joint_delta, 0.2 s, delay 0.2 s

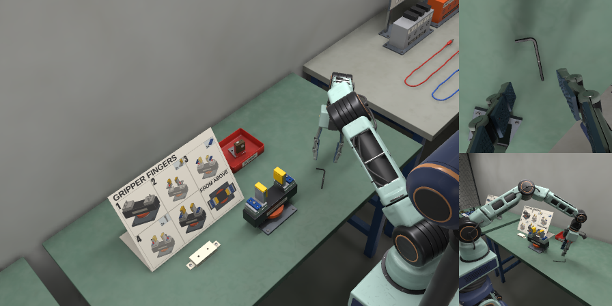R joints 13 61 -37 72 42 76 -3, 517 -261 109, -10 27 -96, -80 -59 -8, 60. Torso joints 426. Base. Camera -176 749 1426, 53 -43 -73, -68 -73 -6

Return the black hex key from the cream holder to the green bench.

R413317455694498338381533 B500500500
